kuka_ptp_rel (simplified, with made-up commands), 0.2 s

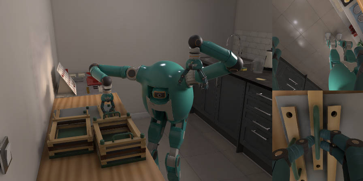R joints 41 96 -19 139 90 -85 106, 334 -317 865, 2 -2 -100, 69 -73 3, 6, tips 0 -12 145, 12 11 146, -12 10 146. L joints 140 92 -77 103 -58 115 -41, 399 313 1168, 0 0 -100, 0 -100 0, 126, tips 0 75 145, 12 -74 147, -12 -74 147. Torso joints 411. Base. Camera 1659 639 1552, -84 -45 -31, -47 88 -2

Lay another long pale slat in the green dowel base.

R: PTP_REL {A1 1.26, A2 -1.42, A3 -2.95, A4 -0.51, A5 -1.49, A6 -0.17, A7 0.18}
R: GRIP(0.0)
R: SET_thumb({thumb_x 0.0, thumb_y -1.0, thumb_z 1.0})
R: SET_index({index_x 0.0, index_y 1.0, index_z 0.3})
R: SET_middle({middle_x 0.0, middle_y 1.2, middle_z 0.4})
L: PTP_REL {A1 -1.17, A2 0.07, A3 -0.59, A4 0.51, A5 -0.31, A6 -1.07, A7 -0.34}
SET_torso({t1 5.0})
